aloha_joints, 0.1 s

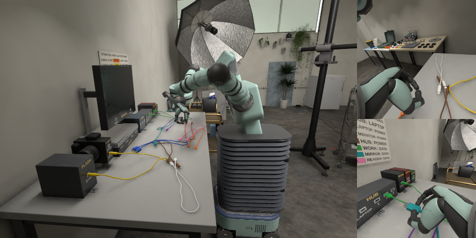R joints 136 34 -117 111 -143 110 -14, 571 -90 85, 70 7 -71, 11 -99 0, 4, tips 15 29 91, 15 54 91, 6 38 53. L joints 144 83 -128 118 -142 146 -36, 443 410 141, 29 41 -87, 82 -57 0, 0, tips 14 -32 90, 15 -47 92, 5 -36 63. Torso joints 131. Base. Camera 344 1300 423, 11 -96 -27, -99 -11 -2
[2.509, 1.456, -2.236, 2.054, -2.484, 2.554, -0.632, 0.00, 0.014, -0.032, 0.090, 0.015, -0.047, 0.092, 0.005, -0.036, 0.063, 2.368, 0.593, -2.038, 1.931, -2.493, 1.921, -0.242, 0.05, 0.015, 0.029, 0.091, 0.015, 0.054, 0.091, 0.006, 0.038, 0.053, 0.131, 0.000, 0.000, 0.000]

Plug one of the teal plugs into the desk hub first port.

[2.509, 1.455, -2.235, 2.054, -2.483, 2.554, -0.632, 0.01, 0.014, -0.031, 0.090, 0.015, -0.047, 0.092, 0.005, -0.036, 0.062, 2.361, 0.591, -2.041, 1.914, -2.495, 1.911, -0.248, 0.00, 0.018, 0.052, 0.074, 0.019, 0.033, 0.077, 0.006, 0.038, 0.053, 0.131, 0.000, 0.000, 0.000]
